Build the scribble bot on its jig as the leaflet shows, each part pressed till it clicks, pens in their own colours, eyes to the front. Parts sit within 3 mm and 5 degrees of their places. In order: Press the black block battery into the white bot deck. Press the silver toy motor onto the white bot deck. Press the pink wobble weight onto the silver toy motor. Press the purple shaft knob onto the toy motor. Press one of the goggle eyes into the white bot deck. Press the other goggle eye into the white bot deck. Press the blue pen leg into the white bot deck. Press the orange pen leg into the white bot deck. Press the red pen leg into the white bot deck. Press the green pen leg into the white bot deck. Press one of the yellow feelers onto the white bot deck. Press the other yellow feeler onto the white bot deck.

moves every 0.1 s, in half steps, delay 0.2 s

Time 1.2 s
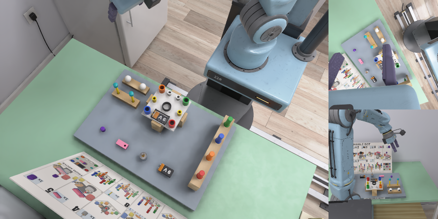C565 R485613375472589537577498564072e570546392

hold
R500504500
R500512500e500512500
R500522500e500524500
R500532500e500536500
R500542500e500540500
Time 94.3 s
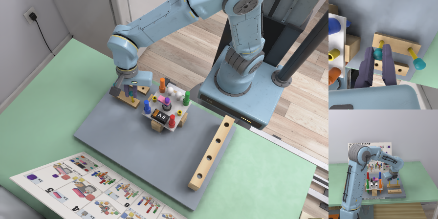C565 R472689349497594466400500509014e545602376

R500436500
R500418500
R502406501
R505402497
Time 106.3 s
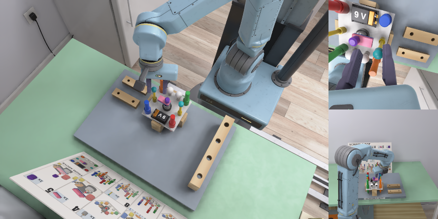C565 R492671344497594465400501510036e565595388

R501426502
R505420506
R508424509
R506442508
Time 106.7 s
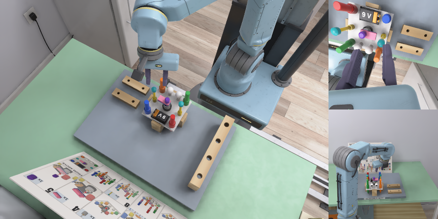C565 R492658345497594465400501509036e568595391

R505460506
R503480505
R501494502
hold
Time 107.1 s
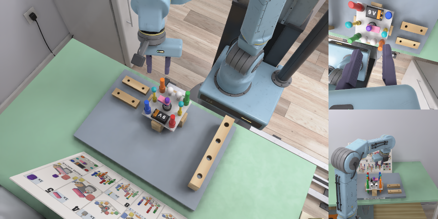C565 R493647346497594465400501509036e571594394

hold
hold
hold
hold
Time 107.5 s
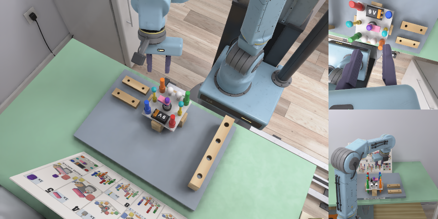C565 R494646347497594465400501509036e571594394

hold
hold
hold
hold
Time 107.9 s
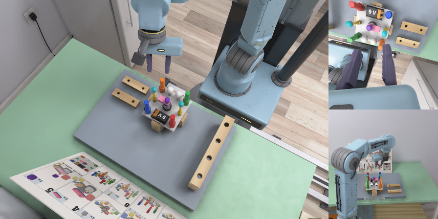C565 R494646347497594465400501509036e571594394

done
